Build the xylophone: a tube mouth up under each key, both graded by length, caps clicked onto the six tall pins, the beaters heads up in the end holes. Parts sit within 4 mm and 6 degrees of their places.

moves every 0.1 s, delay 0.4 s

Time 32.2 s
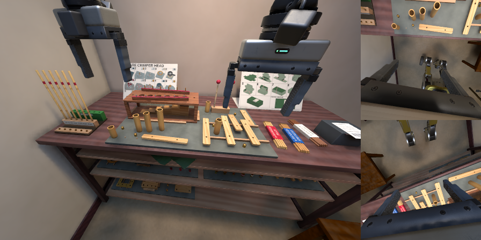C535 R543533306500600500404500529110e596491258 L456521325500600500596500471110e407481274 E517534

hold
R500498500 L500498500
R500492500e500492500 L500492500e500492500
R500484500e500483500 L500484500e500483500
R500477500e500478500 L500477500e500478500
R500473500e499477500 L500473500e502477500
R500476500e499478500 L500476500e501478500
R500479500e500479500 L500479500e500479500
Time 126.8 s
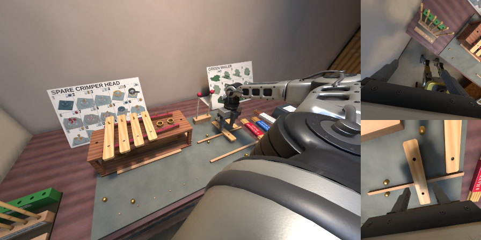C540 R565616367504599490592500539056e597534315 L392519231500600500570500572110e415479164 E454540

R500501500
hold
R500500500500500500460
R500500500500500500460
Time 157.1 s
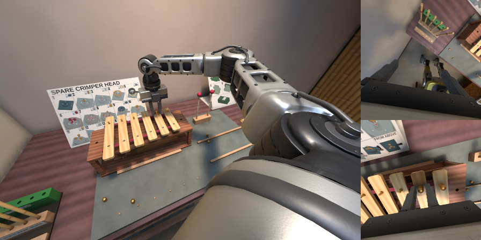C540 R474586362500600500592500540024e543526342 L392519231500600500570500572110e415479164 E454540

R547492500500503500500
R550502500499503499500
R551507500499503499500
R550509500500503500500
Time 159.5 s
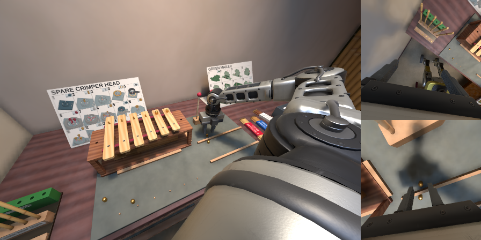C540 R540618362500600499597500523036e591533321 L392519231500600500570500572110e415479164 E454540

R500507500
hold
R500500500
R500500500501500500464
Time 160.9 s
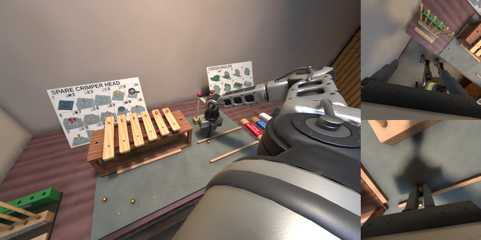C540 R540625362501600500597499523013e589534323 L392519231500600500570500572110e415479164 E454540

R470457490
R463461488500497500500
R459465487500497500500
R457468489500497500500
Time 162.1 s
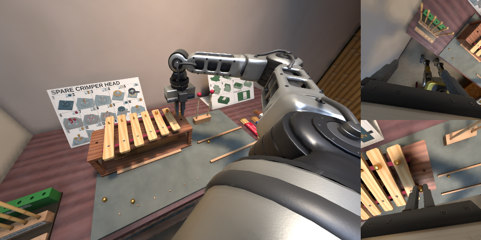C540 R502580353501600500594500533013e571528335 L392519231500600500570500572110e415479164 E454540

R449502510501498500500
R463510508
R479517505500499501500
R492513503
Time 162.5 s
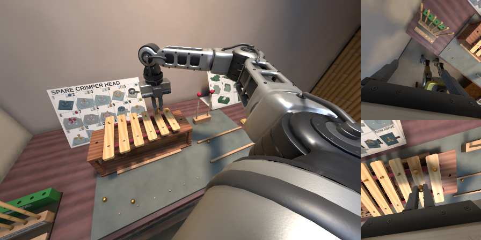C540 R475576355500600500593500538013e549525341 L392519231500600500570500572110e415479164 E454540

hold
hold
hold
R501502501
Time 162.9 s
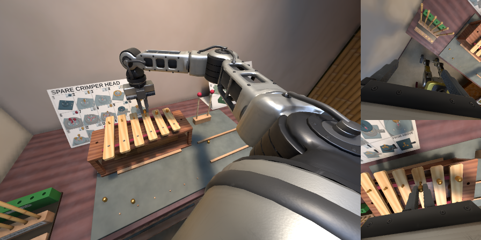C540 R461581358500600500592500539013e532527342 L392519231500600500570500572110e415479164 E454540

R501505501
R501507500
R500507500
R500508500e499499500
R500508500
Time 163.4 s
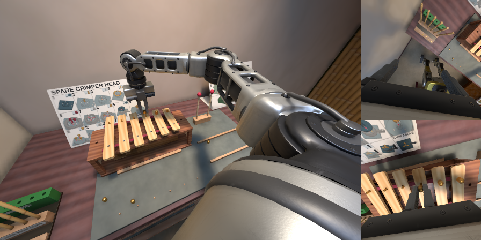C540 R461582358500600500592500539013e532527342 L392519231500600500570500572110e415479164 E454540

hold
hold
R500501500500500500511
hold
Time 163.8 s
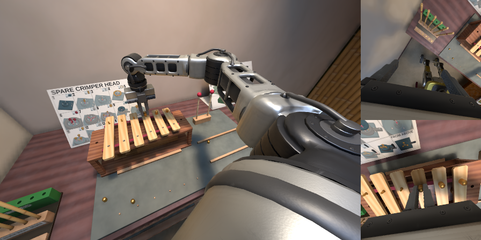C540 R461585358500600500592500539013e532528342 L392519231500600500570500572110e415479164 E454540

hold
hold
R500498500
R501487500
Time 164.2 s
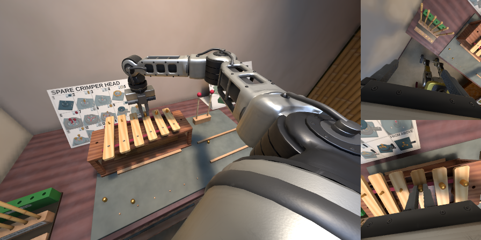C540 R461586358500600500592500539021e532528342 L392519231500600500570500572110e415479164 E454540

R505476500
R519472498
R534475496500500500512
R544486496
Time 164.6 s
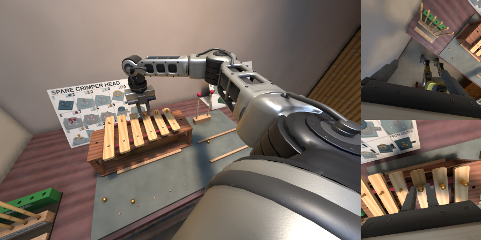C540 R461586358500600500592500539024e532528342 L392519231500600500570500572110e415479164 E454540

R549497495
R551503495
R551505495
R551507495
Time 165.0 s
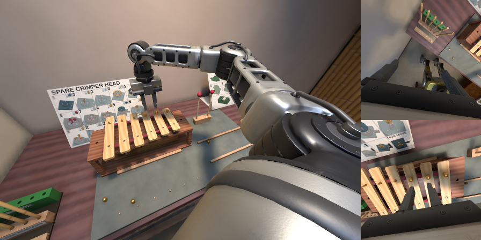C540 R472574357499600501592500539036e540524342 L392519231500600500570500572110e415479164 E454540

R550509495
R549512495
R549514495
R548517496
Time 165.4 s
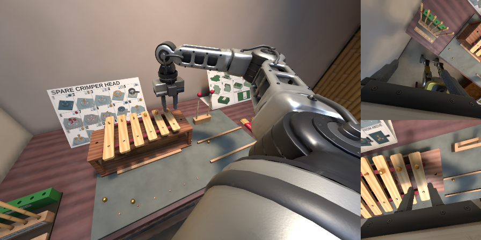C540 R494576355499600500592500539036e561526339 L392519231500600500570500572110e415479164 E454540

R547520496
R544525496
R541530496
R533537496e520505478 Le500500501
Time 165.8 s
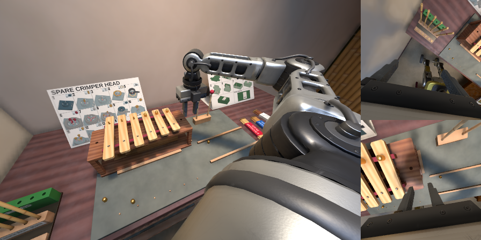C540 R513580353499600500592500539036e581530329 L392519231500600500570500572110e415479164 E454540

R525542497e511505485
R515546499
R508547500
R503540500
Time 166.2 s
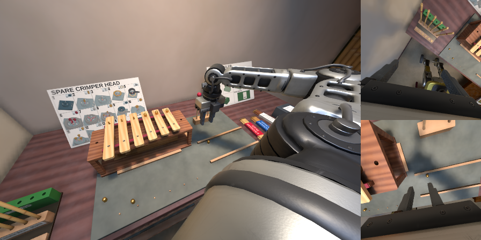C540 R534593351500600500592500539036e595532317 L392519231500600500570500572110e415479164 E454540

R501529500
R500515499
hold
hold
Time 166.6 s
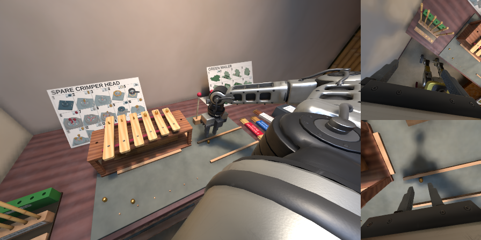C540 R539610351500600500592500539036e598533314 L392519231500600500570500572110e415479164 E454540

hold
hold
hold
R499508501500499500500
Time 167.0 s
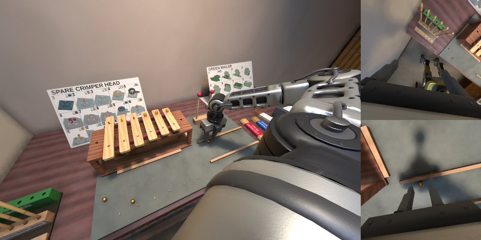C540 R540618350500600500592500539036e596533316 L392519231500600500570500572110e415479164 E454540

R499515501
R500516500
R500513500
R500507500
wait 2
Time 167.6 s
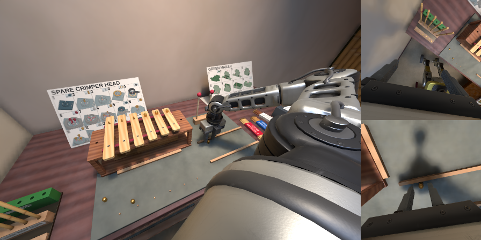C540 R539621351500600500592500540036e594533318 L392519231500600500570500572110e415479164 E454540

R500500500500500500464
hold
hold
hold
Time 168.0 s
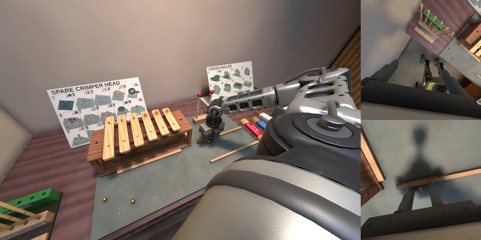C540 R540625351500600500592500540036e593533319 L392519231500600500570500572110e415479164 E454540

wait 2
R500489500
R499476500
R496462500
R491453500
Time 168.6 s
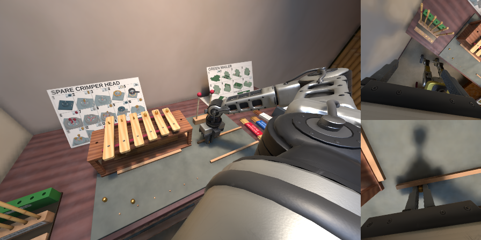C540 R540625351500600500592500540013e593533319 L392519231500600500570500572110e415479164 E454540

R483451501
R475453501
R466458501
R459464501
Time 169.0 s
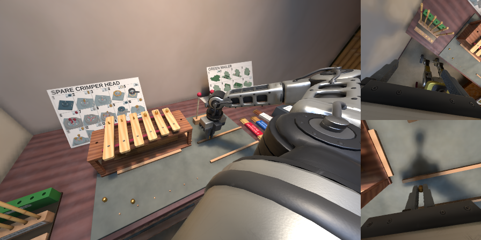C540 R539615351500600500592500540013e596533316 L392519231500600500570500572110e415479164 E454540

R455468502
R453471502
R452474502e460489527 Le500500500
R451476502
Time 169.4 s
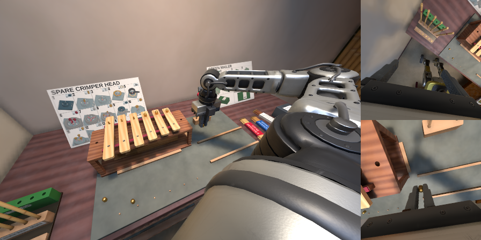C540 R526593351500600500592500540013e593532319 L392519231500600500570500572110e415479164 E454540

R449479503
R447484502
R446490502
R446495502
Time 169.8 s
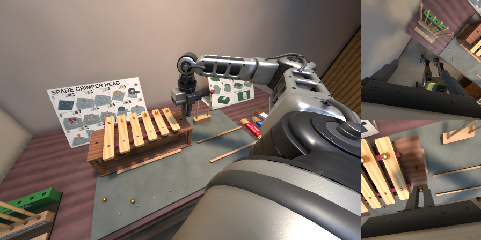C540 R506581352500600500592500540013e578530331 L392519231500600500570500572110e415479164 E454540

R446502502
R446507502
R446511503
R448512503
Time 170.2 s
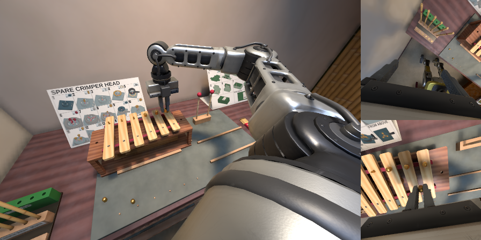C540 R483575353500600500592500540013e556525340 L392519231500600500570500572110e415479164 E454540

R459512502
R472511501
R486507501
hold
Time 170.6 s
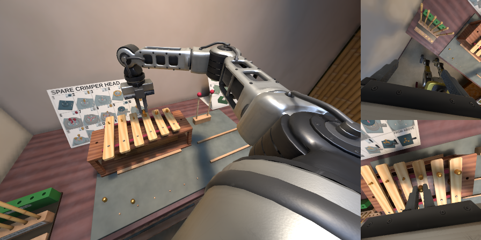C540 R459578354500600500592500540013e533524342 L392519231500600500570500572110e415479164 E454540

hold
hold
R501502501
R501504501
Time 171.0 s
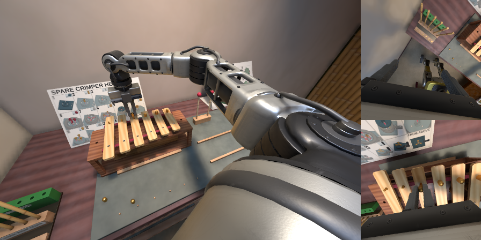C540 R449581354500600500592500540013e520526339 L392519231500600500570500572110e415479164 E454540

R501506500
R500507500
R500508500
R500507500
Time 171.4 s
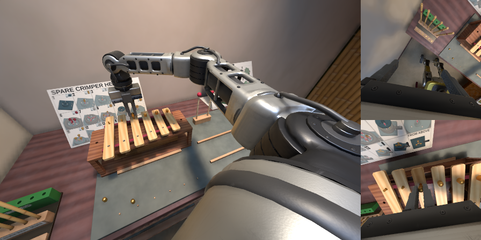C540 R449582354500600500592500540013e520526339 L392519231500600500570500572110e415479164 E454540

R500505500
Re498498500
hold
hold
